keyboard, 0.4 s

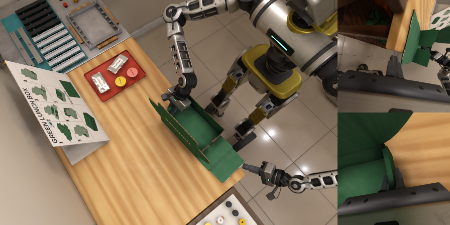R 11 1013 392, -33 90 -30, -66 0 75, 10. L 346 1048 148, -75 54 39, -37 -82 43, 0. Base. Camera 1038, 0 93 36, 100 0 0

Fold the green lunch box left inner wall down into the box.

R> s1 x3 L> a27 r28 w24 k1 q1 j1
